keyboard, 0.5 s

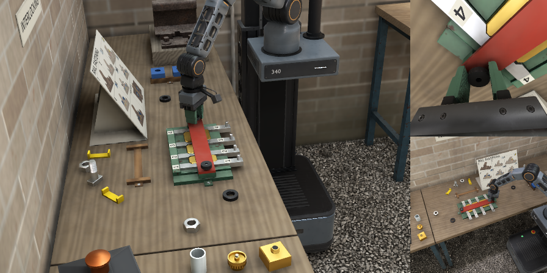R -72 821 1597, 1 100 0, -47 0 -88, 33. Base. Camera 874, -2 49 87, 100 4 0

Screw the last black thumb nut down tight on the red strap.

> e4 x32
